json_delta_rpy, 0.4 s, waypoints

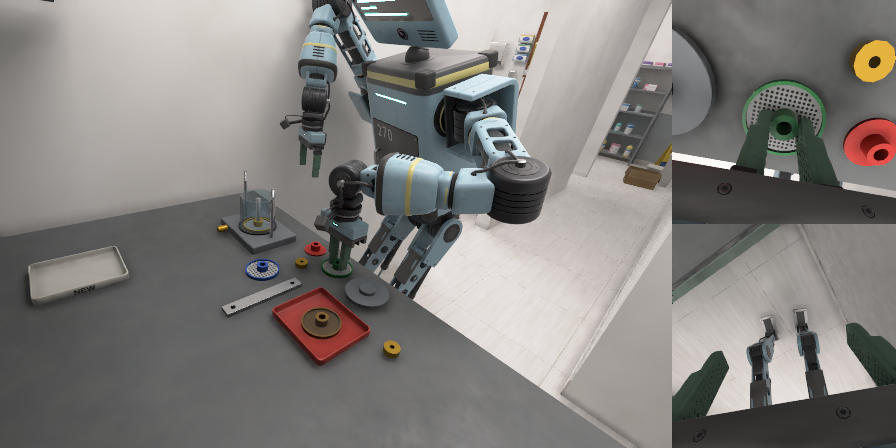R 358 -71 118, 0 0 -100, 0 -100 0, 110. L 419 324 21, 0 1 -100, 30 -95 -1, 24. Base. Camera 737 904 461, -41 -79 -46, -91 40 12

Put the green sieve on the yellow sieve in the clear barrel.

{"right": {"position": {"x": 0.0, "y": 0.0, "z": 0.1}}, "left": {"position": {"x": 46.8, "y": -68.1, "z": 123.3}, "rotation": {"roll": 0.0, "pitch": -0.1, "yaw": 0.0}, "grip": 0.00}, "base": {"forward": 0.1, "left": 0.2, "turn_left": 0.0}}
